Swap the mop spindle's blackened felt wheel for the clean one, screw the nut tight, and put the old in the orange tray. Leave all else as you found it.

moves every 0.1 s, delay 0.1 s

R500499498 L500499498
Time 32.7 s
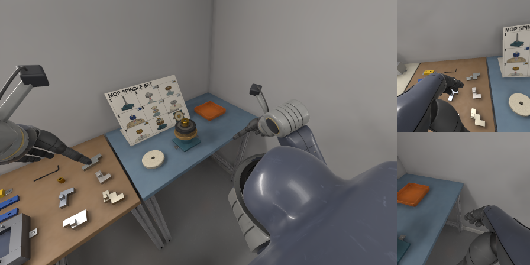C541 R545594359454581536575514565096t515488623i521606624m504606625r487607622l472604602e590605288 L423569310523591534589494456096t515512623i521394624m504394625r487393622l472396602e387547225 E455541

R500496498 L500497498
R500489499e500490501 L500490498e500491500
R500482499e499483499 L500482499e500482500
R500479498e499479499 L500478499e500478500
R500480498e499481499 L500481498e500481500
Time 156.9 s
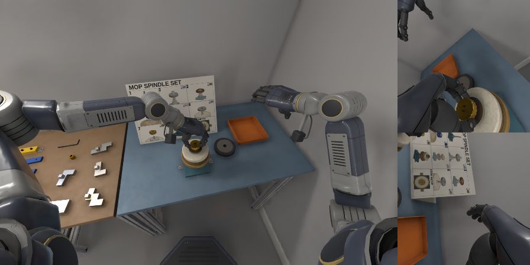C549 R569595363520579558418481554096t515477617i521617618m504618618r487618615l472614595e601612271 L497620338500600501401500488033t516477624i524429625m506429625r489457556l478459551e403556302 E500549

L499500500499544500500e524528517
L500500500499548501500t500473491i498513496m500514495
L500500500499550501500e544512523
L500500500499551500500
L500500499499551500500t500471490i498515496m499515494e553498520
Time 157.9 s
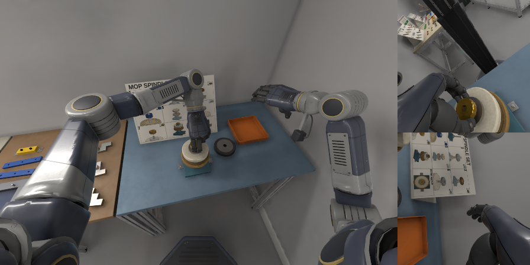C549 R569594363519579558418481554096t515477617i521617618m504618618r487618615l472614595e601611270 L496620338500600500481500598033t516477624i523429625m506429625r489457556l478459551e438564316 E500549

Lt500474492i499513497m500513496e505514500
Lt500489498i500505499m500506499
L500499498500499500500t500501500i500499500m500499500
L500500498500497500500t500502500i499498500m500498500e500498501
L500500499500496500500t500502500i499497500m500497500e498496500
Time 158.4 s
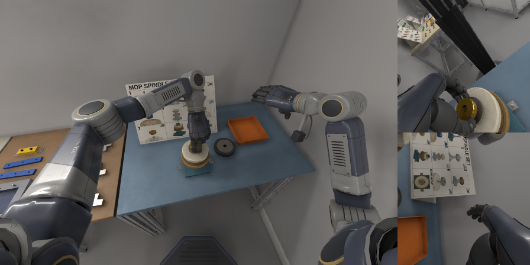C549 R569595363519579558418481554096t515477617i521617618m504618618r487618615l472614595e601612270 L496621338500600500480500598037t516479624i524428625m506427625r489457556l478459551e438568316 E500549

L500499499500490501500t500503500i500496500m500496500
L499499498500480500500
L498500498500467500500t500503500i500499500m500499500r500501501l500501501
L498500499500456500500l500501504
L498500499500451499500r500502506l500501503
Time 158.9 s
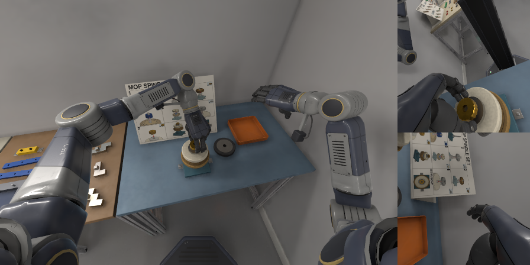C549 R569594363519579558418480554096t515477617i521617618m504618618r487618615l472614595e601611270 L496621338499600500437499577044t516483624i523424625m506424625r490458557l478459552e425570313 E500549

L498499499501450499500r500501504l501501506e453507479
L499499499501449499500t499500500r500501507l501501504
L500499498500449499500i501499500l501501504e463494479
L500499498500454499500r500501503
L499499499500459499500m500499500r500500502
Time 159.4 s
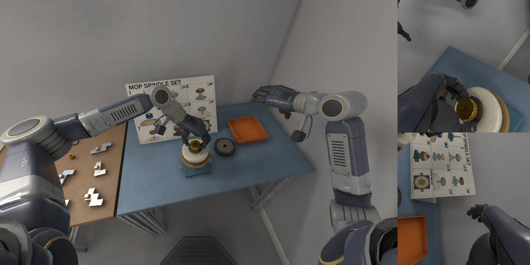C549 R569595363519579558418481554096t515477617i521617618m504618618r487618615l472614595e601612270 L497620338499600500400499495044t515483624i524424625m506424625r490459565l479461559e404569302 E500549

L500500499500461499500r500500501e488474493
Re499500502 L500500499500462500500e495476497
Re499500501 L500499498500464500500e500499500
L500499498500463500500e506513504
L500500499501461500500e513505510
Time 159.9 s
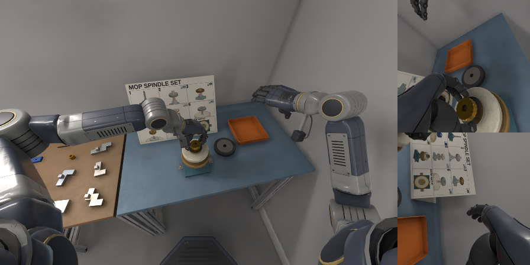C549 R569595363519579558418481554096t515477617i521617618m504618618r487618615l472614595e601612270 L496621338499600499427499431045t515483624i524423625m506423625r490459566l479461559e401565300 E500549

L500499500501459500500
L500499500500455500500
L500499500500451500500e540504523
L500500499500450500500e548503523
L500500499500449501500
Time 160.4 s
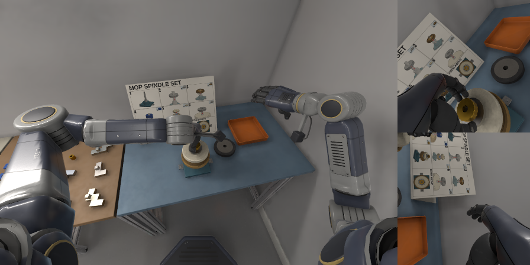C549 R569596363520579558418481554096t515477617i521617618m504618618r487618615l472614595e601612270 L497621338501600500504500400045t515483624i524423625m506423625r490459566l479461559e418567311 E500549

L500501498500449501500e553494518
Re501501502 L499500498500449501500e551474513
L499498499500449501500e550466508
Re499498498 L499498498499449501500e546463503
L499500497499449500500e541467498
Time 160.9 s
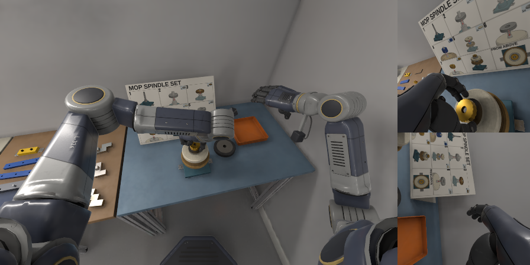C549 R569596363519579558418480554096t515477617i521617618m504618618r487618615l472614595e601612270 L496622338500600500584500446045t515483624i524423625m506423625r490459566l479461559e444555317 E500549

L499498499500451500500t500497500i500503500m500503500e536472495
L499497500500459500500t500495500i500510500m500505500e528480495
L499498499500470499500t500495500i500504500m500505500e519487496
L499499498500484499500t500496500i499504500m500505500
Lt500501500i499499500m500505500
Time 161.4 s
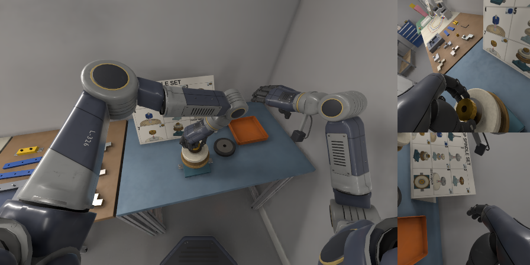C549 R569595363519579558418481554096t515477617i521617618m504618618r487618615l472614595e601612270 L496621338500600501600500509037t514480624i524428625m506428626r490459566l479461559e457544314 E500549

Lt502487498i499508499m500506498r500500499
Lt503471492i498515496m500513495r500500497l501500498
L500500499500501500500t503469490i498516496m500513494
L500499499500509500500i498517496m500514495r500500497l501500497e502490497
L499499499500521500500t503472491r500500497
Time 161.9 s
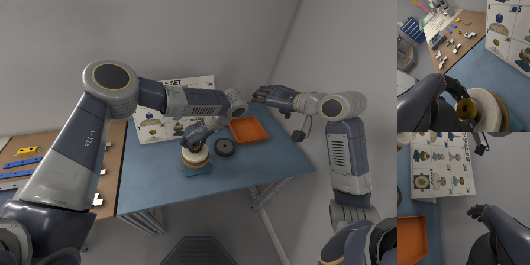C549 R569595363519579558418481554096t515477617i521617618m504618618r487618615l472614595e601612270 L496621338500600500600500504033t515477624i524429625m506429625r490460563l479461557e457543314 E500549

L499499499500534500500l501500497
L499499500500545500500t502476493i498515496m499513496r500500497e485482496
L499500500500550500500t502478494i498514496m499512496l500500498
L499500499500550500500t502476493r500499497l500500498e468493498
L499500499500550500500t502475493l500499498e459501499
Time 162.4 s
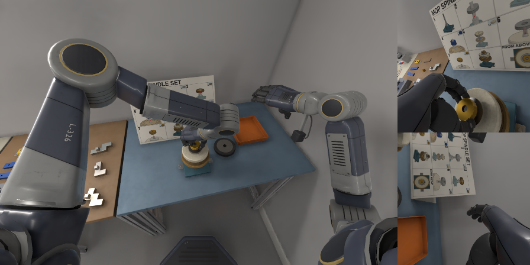C549 R569595363519579559418480554096t515477617i521617618m504618618r487618615l472614595e601612271 L496621338500600500571500430033t515478624i524429625m505430625r490460559l479461553e446535313 E500549

L499500500500550500500t502473492i499515496m500513495r500499498
L499500499500550500500r500499498l500499499e450504493
L499500499500550500500m500512496l500499499
L499500499500551500500e451501484
L499500499500550500500t502476493i498513497m500511496r499498499l500499499
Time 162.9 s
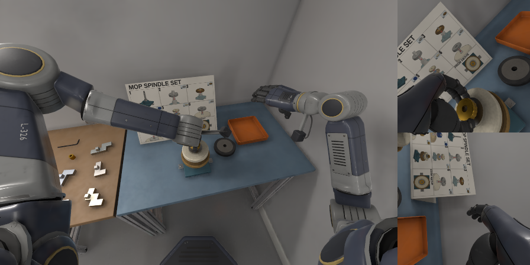C549 R569595363519579558418480554096t515477617i521617618m504618618r487618615l472614595e601612270 L497621338500600500483500401033t514478624i524430625m505430625r490458556l478459551e421536307 E500549

L499500499500543500500t502474492i498514496m500512496e468497483
L499500499500536500500l500499500e475505488
L499500499500532500500
L499500499500530499500t502475493i498514497
L499500499500528500500t501481495i499511498m500509497
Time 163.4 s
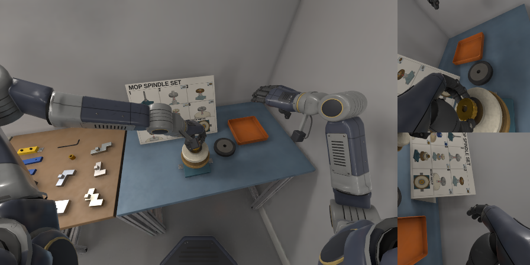C549 R569595363519579558418481554096t515477617i521617618m504618618r487618615l472614595e601612270 L497621338500600500424500436033t514478624i524430625m506430625r489457556l478458551e408537300 E500549

L499500500500527500500t502478494i498512497m500510496
L499500500500529500500t501480495m500509497e488537502
L499500499500533500500t501480495i498511497
L499500499500536500500t501477494i499513497m500510497
L499500499500540500500t502471491i498516496m500513495e512535511
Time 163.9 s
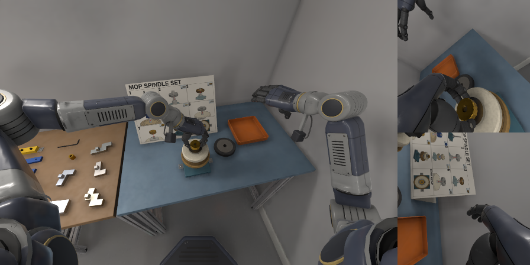C549 R569595363519579558418481554096t515477617i521617618m504618618r487618615l472614595e601612270 L497620338500600500401500488033t515478624i524429625m506430625r489457556l478458551e403556302 E500549

L499500499500545501500t501470491
L499500499501549501500t501473492i498516496
L499500499501551500500t501476493i499515496m500511496e542510522
L499500499500552500500t501477493i499514496
L499500499500552501500t501475492i498515496m500512495e555498520
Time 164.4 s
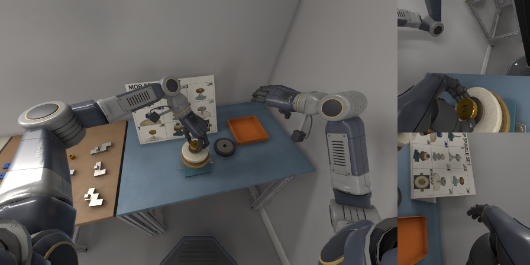C549 R569595363520579558418481554096t515477617i521617618m504618618r487618615l472614595e601612270 L496621338501600500430500571033t514477624i525430625m506430625r489457556l478458551e421565312 E500549

L499500499500547501500t501474492
L499500499501537501500t502473492m500513496
L499499499501525501500i498515496
L499499499501512501500
L499500499t502474493m499512496e505508500
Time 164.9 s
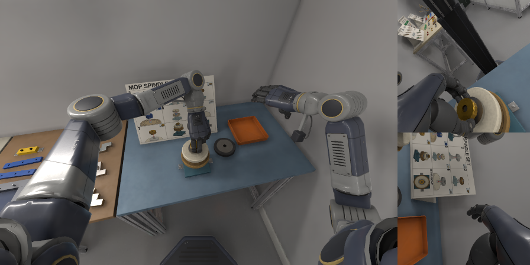C549 R569595363519579558418481554096t515477617i521617618m504618618r487618615l472614595e601612270 L496621338500600500481500598033t514478624i525430625m506430625r489457556l478458551e438564316 E500549

Lt501483496i499509498m500508497e503513500
L499500499500499500500t500494499i499504499m500503499
Lt500501500i500499500m500499500
L499500499500498500500t500502500i500498500m500498500e499496500
L499500499500496500500t500503500i500497500m500497500
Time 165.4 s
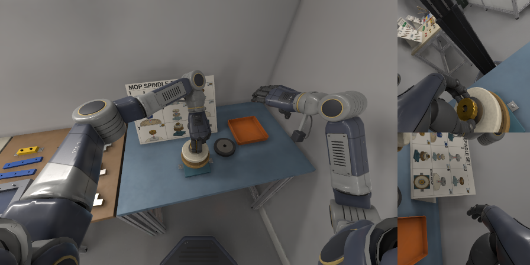C549 R569595363519579558418481554096t515477617i521617618m504618618r487618615l472614595e601612270 L497621338500600500480500598037t514480624i525428625m506428625r489457556l478458551e438567316 E500549

L499499499501488500500t500503500i500496500m500496500
L499499499501479500500t501503500i500496500m500496500r500501502l500500502
L498500499500466499500i499498500r500502506l501502505
L498500498500456499500r500501504l501503505
L498500498500451499500r500502506l501502505
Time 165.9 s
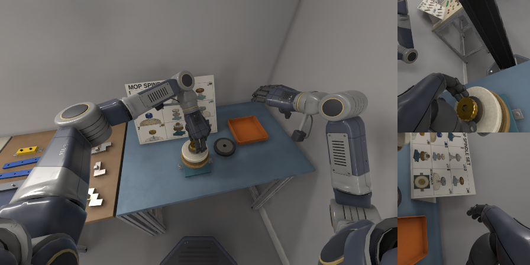C549 R569594363519579558418480554096t515477617i521617618m504618618r487618615l472614595e601611270 L496621338499600500435499576045t515483624i524424625m506423626r490458560l478460555e424570312 E500549

L499499499501449499500t500499500r500501505l500500503e455505480
L499499499501449499500r501502503l500500502
L499499498500450499500r500500502l501500502e463492479
L500499498500454499500l501500501
L500499499500459499500r500500501
